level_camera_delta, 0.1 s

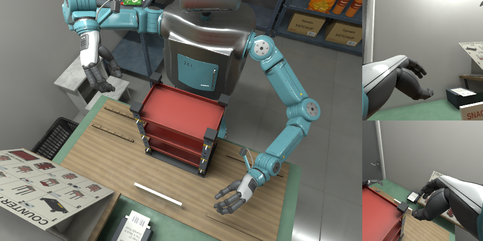R -198 481 417, 43 88 -22, -28 -10 -95, 43, tips 15 18 124, 24 76 126, 6 76 125. L 117 755 134, -84 45 -31, 11 70 70, 43, tips 15 -18 124, 24 -76 125, 7 -76 125. Base. Camera 1785, -1 86 51, 100 1 0

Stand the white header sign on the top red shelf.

R500500500t500499500i500501500m500500500 L472511475517489497501t500500500i500501500
